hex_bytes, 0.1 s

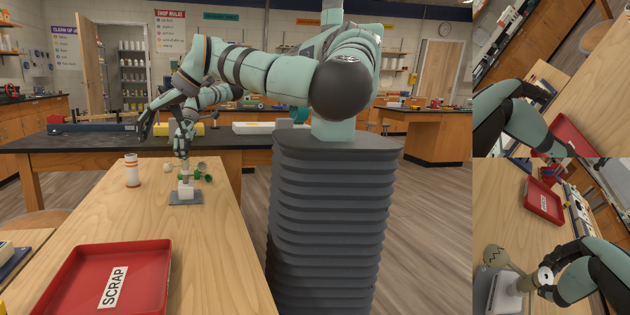R -165 248 861, -1 100 2, -42 1 -91, 15, tips 8 26 103, 24 53 106, 6 53 105. L -160 135 610, 0 100 0, 100 0 0, 81, tips 13 10 103, 18 -89 104, 3 -90 105. Base. Camera 402, 1 28 96, 100 -2 0

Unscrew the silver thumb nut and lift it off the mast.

8058087FC7FD806559FEB8008008008008008008007EC7EF800800800800800800000800800800800800800800800800800800800
